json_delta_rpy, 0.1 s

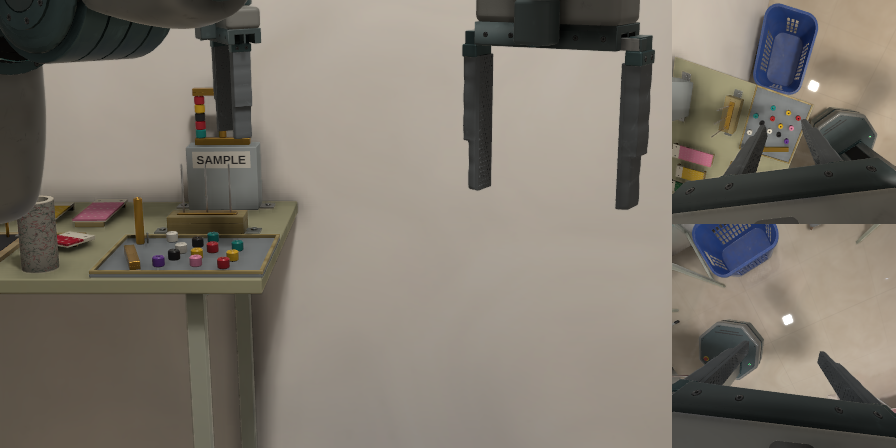R 389 -460 1036, 0 0 -100, 0 -100 0, 128. L 674 169 995, 0 0 -100, -50 -87 0, 64. Camera -477 -885 1244, 77 59 -25, 60 -80 -2

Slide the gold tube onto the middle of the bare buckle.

{"left": {"position": {"x": -0.9, "y": 17.8, "z": -8.9}, "rotation": {"roll": -0.1, "pitch": 0.0, "yaw": -4.0}, "grip": 0.40}}
